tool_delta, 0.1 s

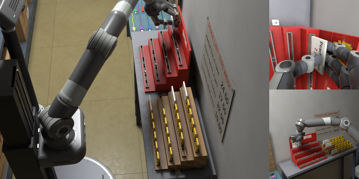R 146 1248 1606, 54 84 5, 84 -54 7, 0, tips 0 5 165, 30 31 178, 0 26 181, -30 30 178. Camera 1448, -2 73 68, 100 2 0

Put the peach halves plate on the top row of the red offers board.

R499497507t500502500i500499500m500498500r500500500
